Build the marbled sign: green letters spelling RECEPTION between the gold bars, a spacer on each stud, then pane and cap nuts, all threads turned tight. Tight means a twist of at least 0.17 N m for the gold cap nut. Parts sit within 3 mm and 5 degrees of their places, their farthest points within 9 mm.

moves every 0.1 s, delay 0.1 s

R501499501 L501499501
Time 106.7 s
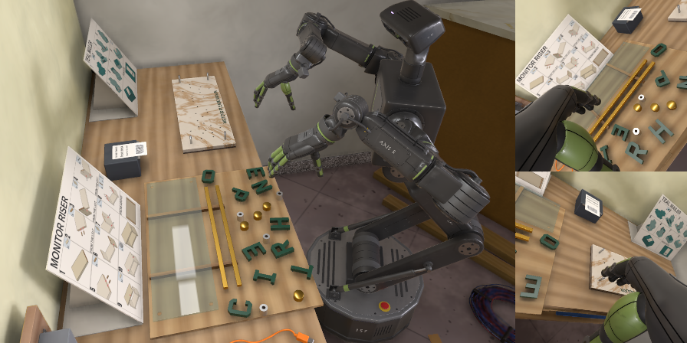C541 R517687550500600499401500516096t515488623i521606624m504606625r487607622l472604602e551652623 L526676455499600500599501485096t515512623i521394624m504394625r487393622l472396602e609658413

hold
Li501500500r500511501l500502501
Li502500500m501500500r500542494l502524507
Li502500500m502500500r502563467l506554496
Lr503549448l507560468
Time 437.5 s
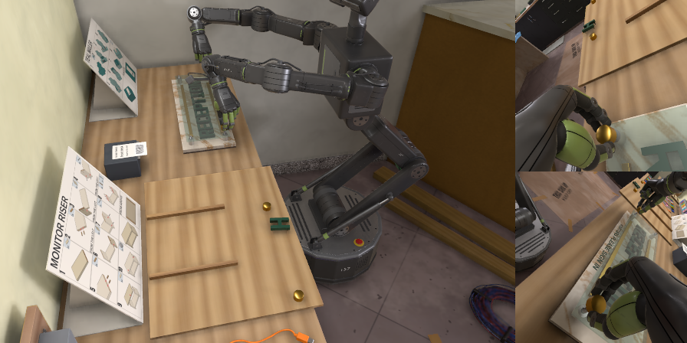C541 R447725692501600498534498406018t515531625i524564625m507565626r490543556l478541551e508681714 L472727579499600499449501586019t514472624i524438626m506438625r490457556l478458551e519666557

hold
R502500499
hold
R502499500501500500500
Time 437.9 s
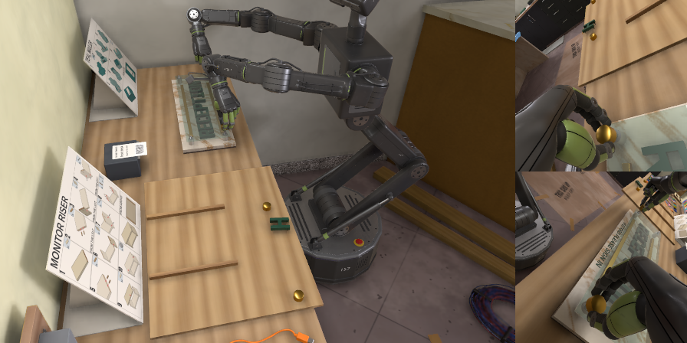C541 R447726693500600499534499406018t515531625i524564625m507565626r490543556l478541551e508681715 L472727579499600499449501586019t514472624i524439626m506438625r490457556l478458551e519666557

hold
R501499498 L502500499
R501500498 L502501498501500500500
R501500498501499500500 L502502496
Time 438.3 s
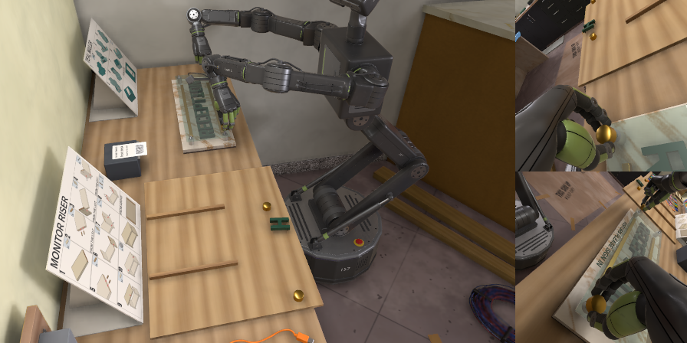C541 R447727693500600500534499406018t515531625i524564625m507565626r490543556l478541551e508681714 L472728579499600499449500586019t514472624i524439626m506438625r490457556l478458551e519667557

R502500498 L502502496501500500500
R502500498501500500500 L502501497501500500500
R502499499 L502500498e499507498
Le499507499
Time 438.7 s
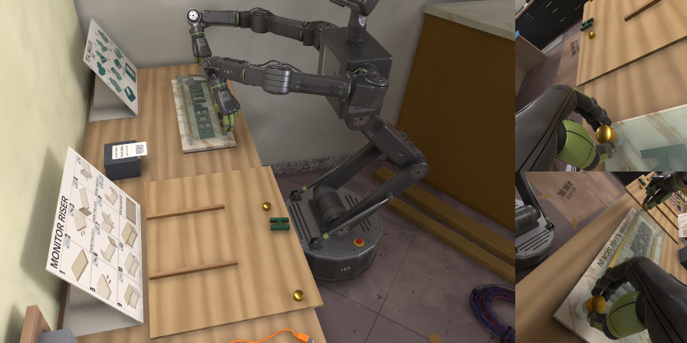C541 R447728692501600501535501406018t515531625i524564625m507565626r490543556l478541551e508682714 L473729578499600500449499586019t514472624i524439626m506438625r490457556l478458551e519668555

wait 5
R502498499
hold
hold
Ri498492497m499489495 L501499499
R502499499499500501500 L501500499501500500500
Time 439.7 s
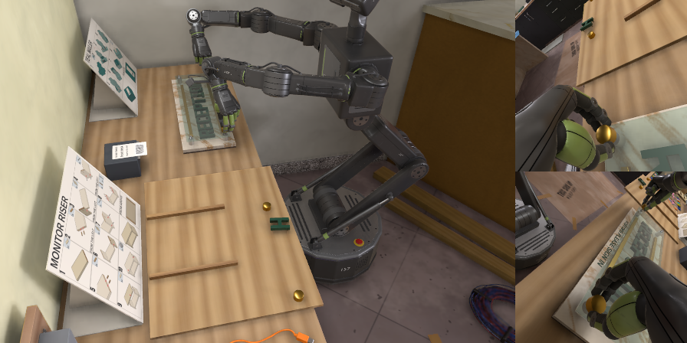C541 R447727692501600501535501406018t515531625i524564625m507565626r490543556l478541551e508681714 L473729578499600500449499586019t514472624i524439626m506438625r490457556l478458551e519668554

R502500499 L502501499
R502501499 L502501499
R501501499 L501501499
R501501499 L501501499
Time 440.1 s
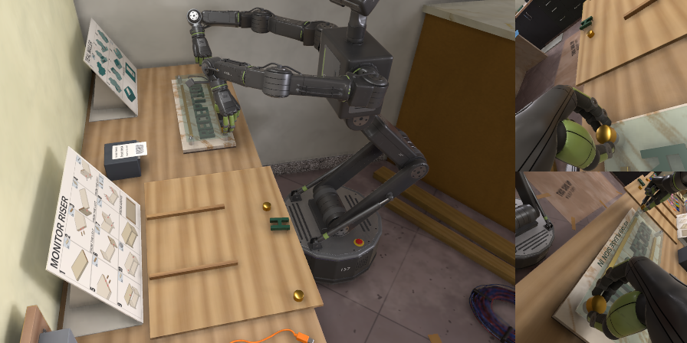C541 R447728692500600500535500406018t515531625i523564625m506564625r490543556l478541551e508682714 L473730578500600501449499586019t514472624i524439626m506438625r490457556l478458551e519669554

R502501499 L502502499
R502501499
L501500499
R502499499 L501499499
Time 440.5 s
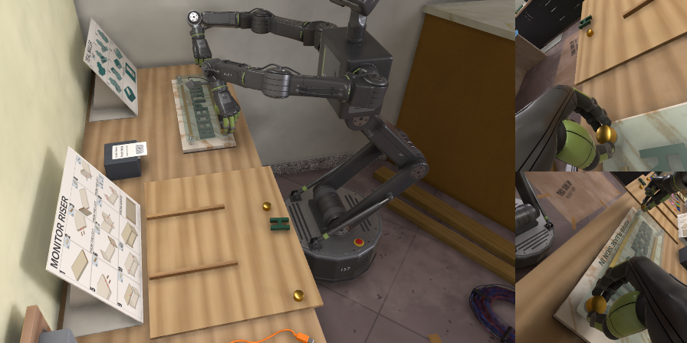C541 R447729692500600500535500406018t516531625i523564625m506564625r490543556l478541551e508683714 L473731578500600501449499586019t514472624i524439626m506438625r490457556l478458551e519669554

hold
hold
R502498499500508500500 L501499499500507500500
R502497499500517500500 L501498500500517500500
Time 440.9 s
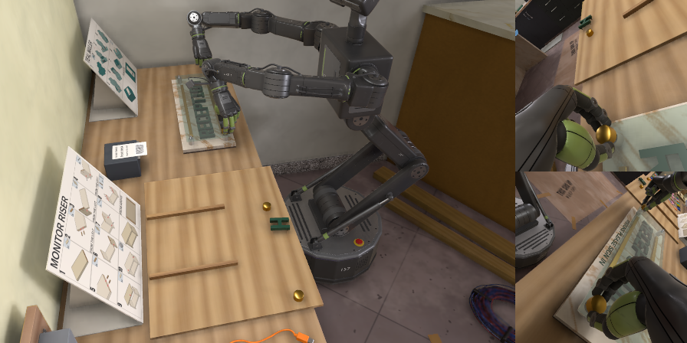C541 R447730692500600500533500406018t516531625i523564625m506564625r490543556l478541551e510683716 L473731578500600501450499586019t514472624i524439626m506438625r490457556l478458551e519669553

R502497499500530500500 L502497500500530500500e505481491
R502496499500542500500 L502497499500541500500
R502496499499548501500e538497537 L502497499500548500500e510477478
R502497498499550501500e537494532 L502497499500550500500
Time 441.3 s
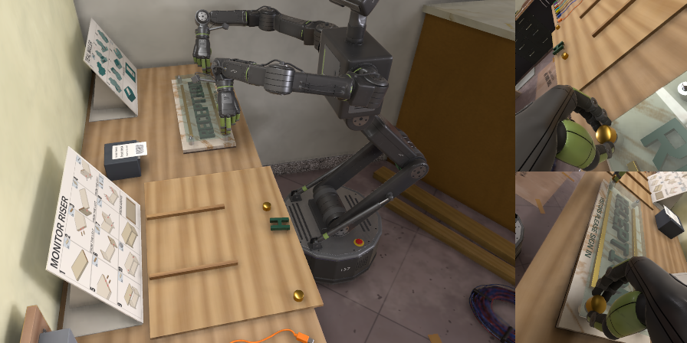C541 R447730692501600501483501401018t516531625i523564625m506564625r490543556l478541551e523683731 L473731578500600501498499600019t514472624i524438626m506437625r490457556l478458551e522661546

R502496498499547500500 L502497499500547501500e512491468
R502496498499543500500 L502498499500543501500
R501497498500541501500 L502498499500540500500
R501497498500540501500 L502497499500539500500e515495471
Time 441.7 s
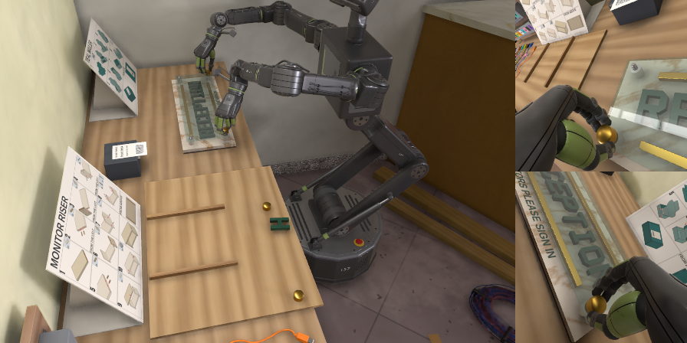C541 R447730692501600500424501435018t515531625i523564625m506564625r490543556l478541551e534681739 L472730578499600501563500578019t515471624i524438626m506438625r490457556l478458551e528658532

R501496498500540500500 L502498499501539500500
R501497499500541500500 L502498499501541500500e519500468
R501497498500543500500 L502498499501542500500
R501496499501543500500 L502498499501542500500
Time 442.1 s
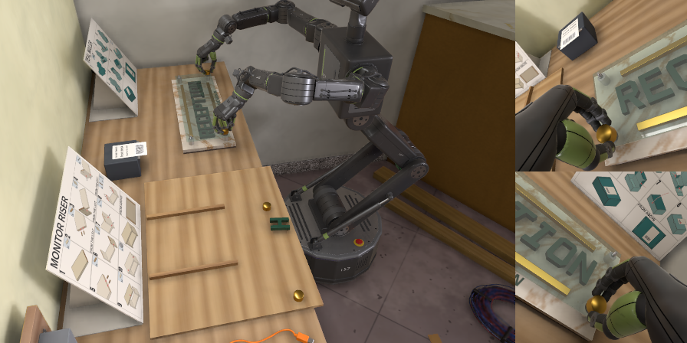C541 R447730692501600499401501490018t515531625i523564625m506564625r490543556l478541551e534680738 L472730578500600501596500527019t515471624i524438626m506437625r490457556l478458551e536657518

R501497499501543500500 L502498498501542500500e518507475
R501497499501543500500 L502498498501542500500
R501496499501539500500 L502498498501538500500
R501496499501535500500e475497479 L501498499501533500500t501486496i498514495m500507497e504506494
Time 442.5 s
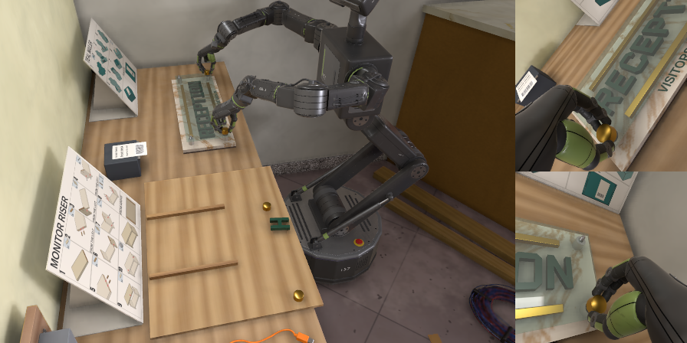C541 R447730692500600499414501551018t515531625i523564625m506564625r490543556l478541551e524680732 L472730577500600500593500464019t515470624i524437626m506437626r490457556l478458551e542661509

R501496499501533500500e475496477 L501498499501532500500e501501499
R501496499501533499500e475498476 L501497499501533501500e499531492
R501496499501535499500e476500474 L501497499501534500500e498532493
R501497499501536499500t500517495i499492498e476501474 L501497497501535500500t504484496e492533502
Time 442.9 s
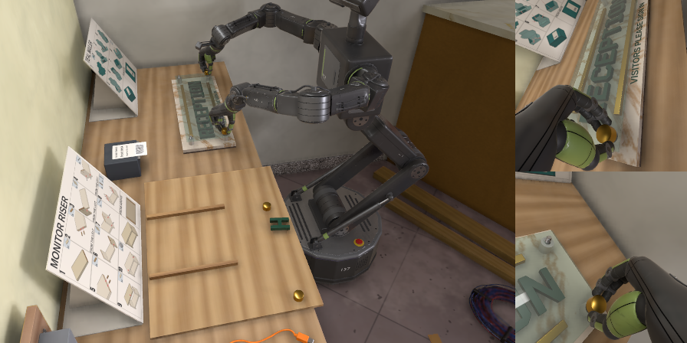C541 R447730692500600499449501586018t515531625i523564625m506564625r490543556l478541551e515680723 L472730577499600501565501424018t513471624i524438626m506437625r490457556l478458551e542669507

R501497500501539499500 L501497499500539500500
R502497499501544499500 L501497498501544500500
R502498499501548499500e478475463 L501497499501548500500e486513514
R502498499501550499500e480465459 L501497499500551500500
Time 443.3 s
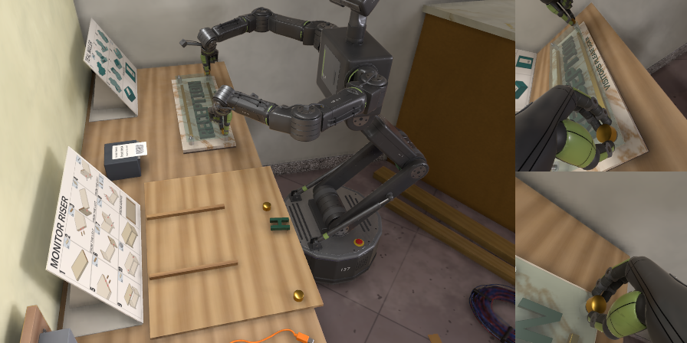C541 R447730691501600499509501600018t515531625i524564625m506564625r490543556l478541551e505677709 L472731577499600501510501400018t515470624i525437626m506437625r490457556l478458551e535679514

R502497500501551500500e483475458 L500497499499551499500
R502497500501548500500e485491460 L501497499500548500500
R502497500501538500500e489497467 L501497499500538500500
R503497499501525500500e493500477 L501496499500526500500
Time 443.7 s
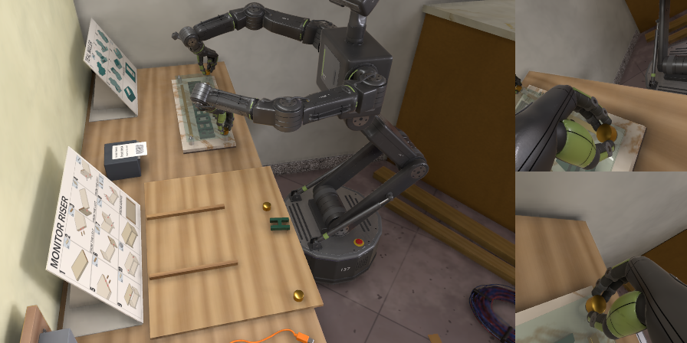C541 R446730692501600500573500569018t515531625i524564625m506564625r490543556l478541551e499670694 L472731577499600502441501419018t515470624i525437626m506437625r490457556l478458551e524681533

R503497499500513500500 L501496499499514500500
hold
hold
R502497499500498500500t500516495i499493498m500491496 L502497499500498500500t501487496
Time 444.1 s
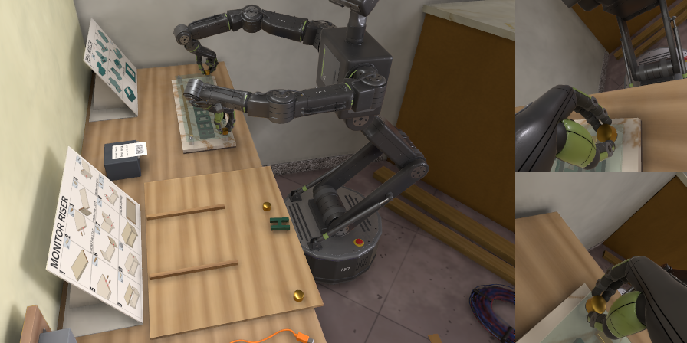C541 R446729692500600499584500555018t515531625i524564625m506564625r490543556l478541551e498670691 L472731577500600501428501431018t515470624i525437626m506437625r490457556l478458551e522680538

R502497499501496500500t500507498i500497499m500496498 L502497498500496500500t501494499i499506499m500503499
R503497499501490500500t500499500i500501500m500501500 L501497498500490500500t500501500i500499500m500499500
R502497499500482500500t500497500i500503500m500502500e504490506 L501497499500482500500t501502500i500497500m500497500
R502497499499470500500t500496500i500504500m500504500 L502498499500470500500t501504500i500496500m500496500
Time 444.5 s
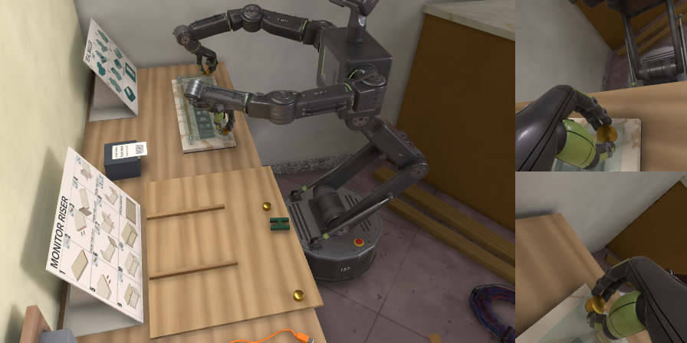C541 R447729692500600500577500564021t516529625i524565625m506565625r490543556l478541551e499668693 L472731577499600501435501424021t515471625i525435626m506435626r490457556l478458551e524681533

R502498499499459500500t499494500i500505500m500505500r500499502l500499502 L502498499500458499500t500505500i499494499m500495499r500501502l500501501
R502499500500452501500t499496499m500504500r500498506l501498505e514482526 L502499499500451499500t500503500m500497499r500502506l500500503e526497457
R501499500500450501500i500501500m500501500r500499504l500499504 L502499500500449500500i499498500r500501503l500501503
R502499499499450500500t500500499i500499500m500499500r500497504l501498503 L502499500500450500500r501503504l501502506
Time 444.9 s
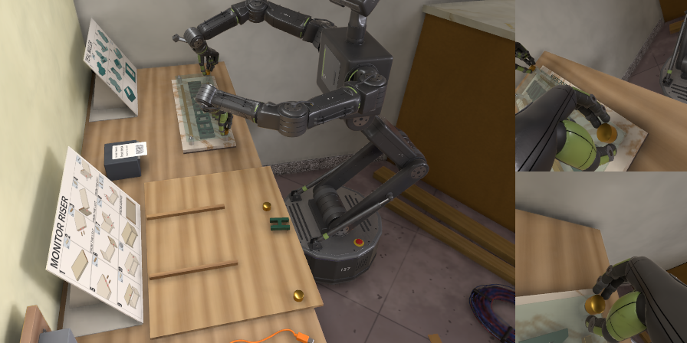C541 R447729692500600500524500597032t515524624i524570625m506570625r490542560l479540554e506660705 L472730577500600500493500400031t515476625i524430625m506430625r490458560l478459553e534679514

R502499499499452500500t500501500r500498504l500499504e520505537 L502500500501451500500i500501500m500501500r500502504e524478476
R501499499500457500500e520514536 L501499500501456500500l500500503
R501499500500464501500l500501503 L501499500501463500500r500500502l500500502
R501499500500467501500r500500502 L501500500501466500500r500500502e506471501
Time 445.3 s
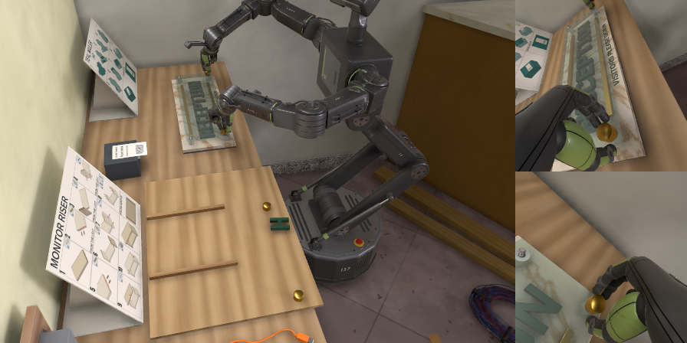C541 R447729691501600500457500590030t515524624i524569625m506569625r490540564l478539558e515663720 L472730577499600500558501418030t515476625i524430626m506431625r490461564l478461558e542669507

R501498500500468500500 L502500500500467499500
R501498500500468500500r500501501 L502499500500467499500r500499501e499483506
R501498500499468501500e521513523 L501499500500467500500l501500500e495497506
R502499500499466500500 L500499499500465500500
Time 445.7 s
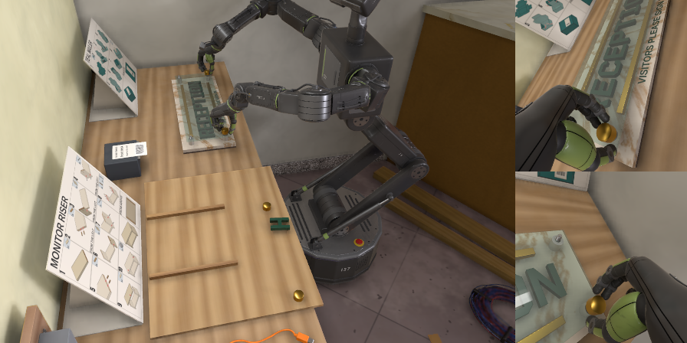C541 R447729692500600500419500559030t515524624i524569625m506569625r490540566l479539559e524667730 L473730577500600501589500455030t515476625i524430626m506431625r490460566l478461559e542661509

R502499500500462500500 L500498500500460500500
R501498500500459501500 L500498500500458501500
R501499501500460501500 L501499500500459501500e481494526
R501499501500461500500 L501499500500461500500
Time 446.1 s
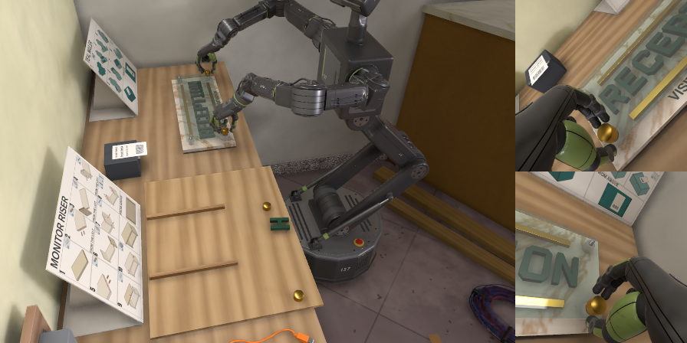C541 R447729692500600500400500505030t515524624i524569625m506569625r490540566l479539559e533672738 L473730577499600501599501512030t515476625i524430626m506431625r490460566l479461559e536659517

R501499500500462500500 L500499499500462499500
R501499499500463501500 L501500499500463499500e482499531
R501498500500464501500 L501499499500463500500
R501498500500462500500 L501499499499462500500
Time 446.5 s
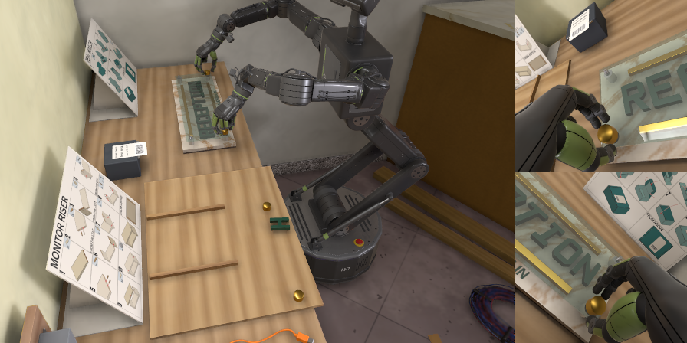C541 R447729692500600500413500451030t515524624i524569625m506569625r490540566l479539559e534674738 L473730578500600501577499564030t515476625i524430626m506431625r490460566l479461559e528659530

R501498499500460500500e483512490 L501499500500461500500e485506532
R501498499500457500500 L501499500500458500500
R502499500500453500500 L501499499500454500500
R500498498500450501500 L501499500500452500500e488514532
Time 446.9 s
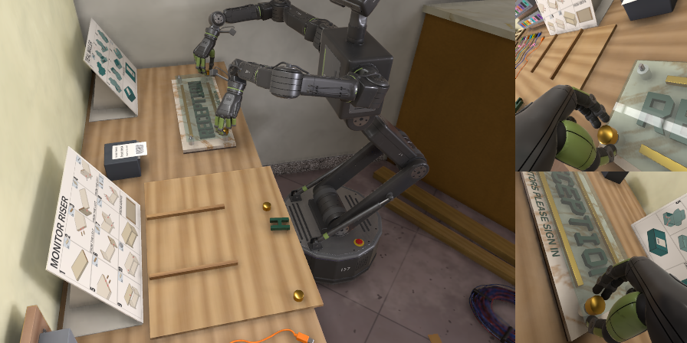C541 R447729692501600500458501409030t515524624i524569625m506569625r490540566l479539559e525678732 L473730578499600501525499597030t515476625i524430626m506431625r490460566l479461559e522663543

R500499498500451501500 L501500499500452499500e491508534
R501498498500456500500 L501499499500457500500
R502498499500468500500 L501498499500469501500e494517515
R502498499501481500500 L501499499500482500500
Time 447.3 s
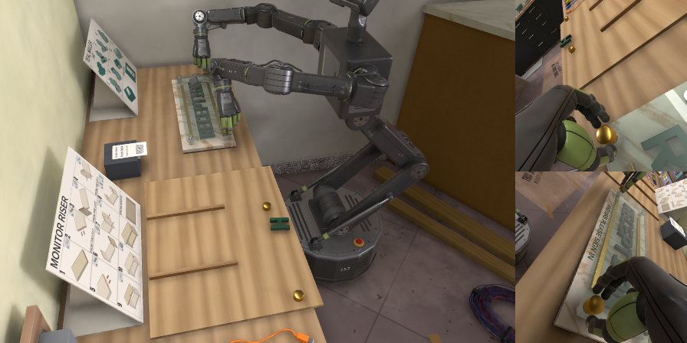C541 R446729692500600499524499403030t515524624i524569625m506569625r490540566l479539559e510679717 L473731578500600501459499591030t515476625i524430626m506431625r490460566l479461559e519668553

R502498500501491500500 L501499499500492500500
hold
hold
hold
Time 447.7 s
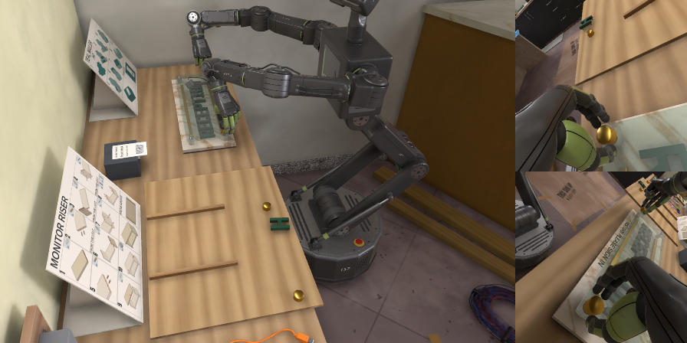C541 R447729692500600499536499407030t515524624i524569625m506569625r490540566l479539559e508679714 L473730578500600501448499586030t515476625i524430626m506431625r490460566l479461559e519669554

hold
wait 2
L502500499
hold
hold
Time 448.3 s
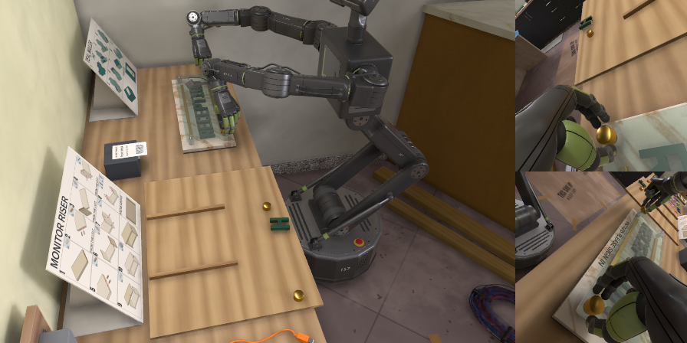C541 R446729692500600500536499407030t515524624i524569625m506569625r490540566l479539559e508679714 L473731578500600501449499586030t515476625i524430626m506431625r490460566l479461559e519669554

L501499499
Rt500502500i500498500m500498500 Lt500497500i500503500m500502500
R502499499500501500500t500505500i500495500m500495500 L501499499500501500500t500495500i500506500m500504500
R502499500500503500500m500495500 L501499500500502500500t500495500m500504500
R502499500500508500500t500502500i500499500m500499500 L501498500500507500500t500499499i500501499m500499500
R503499500500514500500t501507498i499497499m500497498l500500499 L501498500500514500500t501492498i499502499m500502499r500500499l500500499
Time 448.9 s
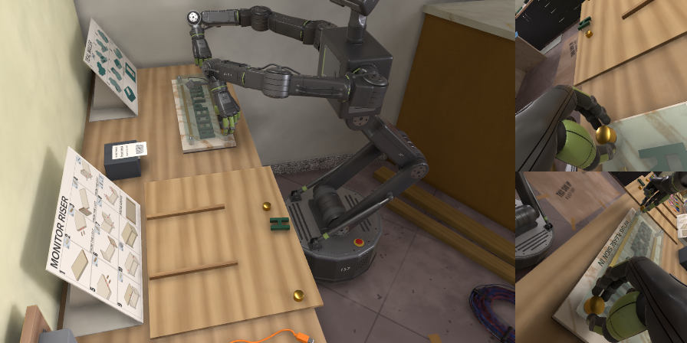C541 R446729692500600499532499405023t515528624i524566625m506565626r490540566l479539559e509679716 L472731578500600501451499587023t515473625i524436626m506434625r490460566l479461559e519669554

R503499500501526500500t502516495i498492498m500493497r500500497l500500497 L501498499500526501500t501484495i499506498m500506497r500500497l500500497e504483492
R502499499501538500500t503524491i498488496m499489495l501500497 L502499499500538501500t502476492i498511497m499510496e507476486
R502498499500546501500t503522492r500500497 L503498498500546500500m499510496r500500497l501500497
R502497499500550501500t503522492i499487496m500489496r500500497l501501498 L503498498500549499500t501477492i499510497m500511496r500500497
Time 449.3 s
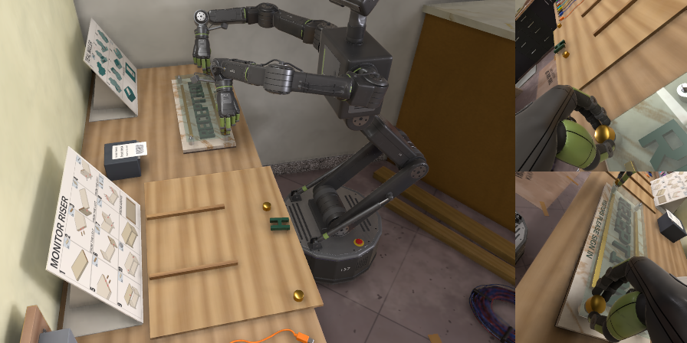C541 R447730692501600501488501401018t514531623i523565625m506564624r491540563l479539557e522679730 L472731578499600501495499600018t517469624i523438625m506435624r490460563l479461557e522661547

R502497498500548501500l500500498 L502497498500547500500m500510497l501499498
R502497498499543501500t503521493r499500497l500500498e525495517 L502497497500543500500t499478492i499509497m500509497r500500497l500500498
R502497498499541501500t504520493i498489496m499490496r499500497l500500498 L502497497500540500500t498480493i498507498m500508497l500500498
R502497498500539500500t504518494i498490497m499491496l500501498 L502498497501538500500t498482494m500507498r500499497l500500498
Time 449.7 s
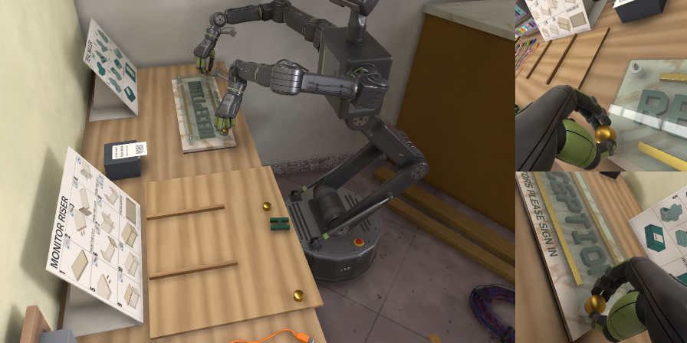C541 R447730692501600500427500431018t513531623i525564625m507564625r490540560l479540554e534677738 L472731578500600501560499580017t517470624i524438624m506436624r490460560l479460554e527657534

R502497498500538500500t504516495i498491498m499492497r500501498l500501498 L502498497501537501500t497484495i499506498m500506498l500499498
R501497498501539500500t504515496i498492498r500501498l500501498 L501497497501538501500t497486495i499505498m500505498e517499470
R501497498501540500500 L501498497500540500500t497486496r499499499l500499499
R501498498501541501500t504514496m500493497r500501499l500501499 L501498497500541500500t497487496i499505499l500499499
